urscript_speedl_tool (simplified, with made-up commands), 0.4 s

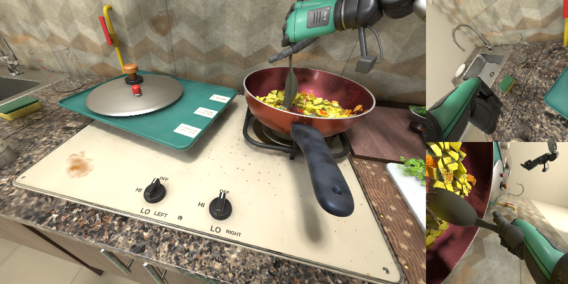R 195 111 535, -3 47 88, -100 -1 -4, 0, tips 63 97 78, 23 46 56, 5 44 53, -12 43 49, -28 41 54. L -517 107 399, 0 100 -2, 70 -2 -71, 0, tips 21 -44 81, 18 -48 124, 6 -44 74, -10 -40 66, -22 -38 60. Base. Head 0 24. Camera 303, 0 65 76, 100 0 0

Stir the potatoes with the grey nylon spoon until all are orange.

right: speedl(in_tool([0.019, 0.099, -0.035, 0.00, 0.00, 0.00]), a=5)
right: rq_move(255)
right: set_thumb([0.000, 0.000, 0.000])
right: set_index([0.000, 0.000, 0.000])
right: set_middle([0.000, 0.000, 0.000])
right: set_ring([0.000, 0.000, 0.000])
right: set_little([0.000, 0.000, -0.003])
left: speedl(in_tool([0.000, 0.000, 0.000, 0.00, 0.00, 0.00]), a=5)
left: rq_move(255)
left: set_thumb([0.000, 0.000, 0.000])
left: set_index([0.000, 0.000, 0.000])
left: set_middle([0.000, 0.000, 0.000])
left: set_ring([0.000, 0.000, 0.000])
left: set_little([0.000, 0.000, 0.000])
set_base([0.000, 0.000, 0.000])
set_head([0.00, 0.00])
